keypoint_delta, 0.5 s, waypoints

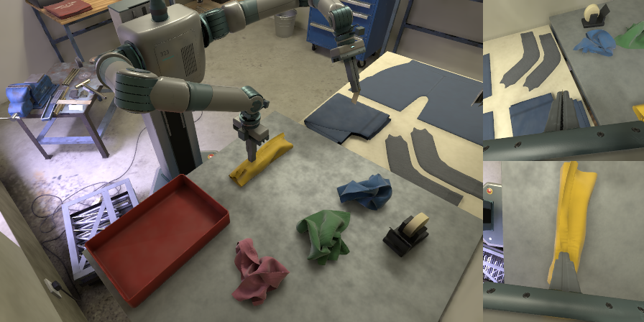R -5 829 784, 0 100 0, 69 0 -73, 0. L 400 694 998, 26 82 -51, -84 -7 -53, 2. Base. Camera 887, -4 73 68, 100 5 0

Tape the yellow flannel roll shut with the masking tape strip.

R494500487499500500498500500 L501501499503500504495499499 B495499513
